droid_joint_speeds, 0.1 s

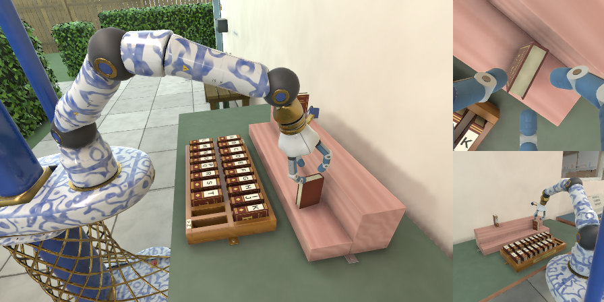R joints 38 46 27 68 -9 51 63, 680 -209 1043, 38 8 -92, 17 -99 -1, 45, tips 0 -30 147, 27 15 147, -26 15 147. Torso joints 579. Base. Camera 430 -666 1430, 8 83 -55, 99 -14 -7

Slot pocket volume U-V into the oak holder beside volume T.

[-0.02, 0.08, -0.01, -0.10, -0.01, 0.02, -0.02, 0.68, 0.000, 0.000, 0.000, 0.000, 0.000, 0.000, 0.000, 0.000, 0.000, 0.000, 0.000, 0.000, 0.00]
